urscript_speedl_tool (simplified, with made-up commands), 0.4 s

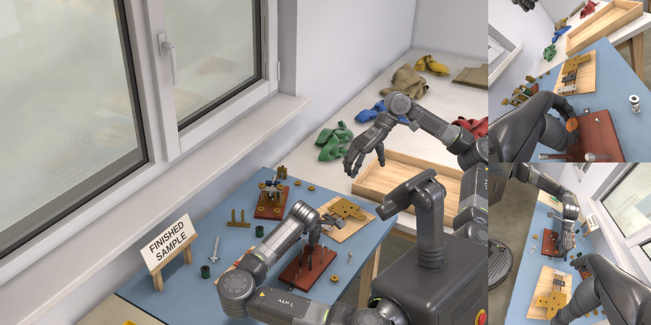R 354 944 1401, 1 100 0, -90 0 -45, 96, tips 15 -12 123, 21 106 124, 4 106 125, -13 107 122, -28 104 102. L 176 1136 1275, 1 100 3, -27 3 -96, 21, tips 15 -28 124, 24 -62 125, 6 -64 126, -10 -43 56, -22 -42 51. Base. Camera 1167, -2 54 84, 100 4 0

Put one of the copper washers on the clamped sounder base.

right: speedl(in_tool([0.000, 0.000, 0.000, 0.00, 0.00, 0.00]), a=5)
right: rq_move(0)
right: set_thumb([0.000, 0.000, 0.000])
right: set_index([0.000, 0.000, 0.000])
right: set_middle([0.000, 0.000, 0.000])
right: set_ring([0.000, 0.000, 0.000])
right: set_little([0.000, 0.000, 0.000])
left: speedl(in_tool([0.000, 0.000, 0.000, 0.00, 0.00, 0.00]), a=5)
left: rq_move(195)
left: set_thumb([-0.004, 0.040, 0.010])
left: set_index([0.002, -0.015, 0.003])
left: set_middle([0.002, -0.026, 0.008])
left: set_ring([0.000, 0.000, 0.000])
left: set_little([0.000, 0.000, 0.000])
set_base([0.000, 0.000, 0.000])
